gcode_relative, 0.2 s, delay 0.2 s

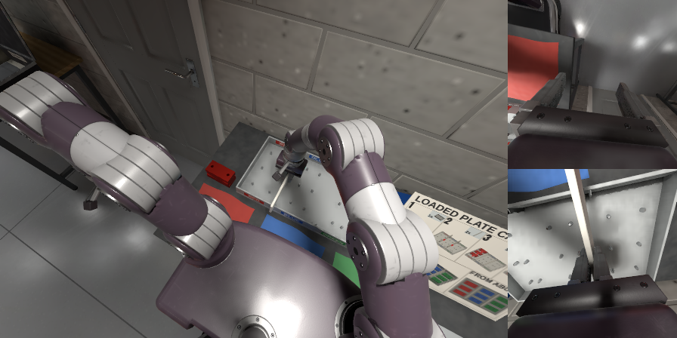R 419 116 122, 0 0 -100, -1 100 0, 12. L 75 548 162, 0 0 -100, 0 100 0, 94. Base. Camera 5 37 872, 44 24 -86, 48 -88 0

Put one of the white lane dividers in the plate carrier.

T1 G91 G1 X-0.3 Y-0.2 Z0.2 A0.0 B0.0 C0.0 S0.0
T2 G91 G1 X-0.4 Y-0.2 Z0.2
M100 (base) 13.6 1.1 0.0
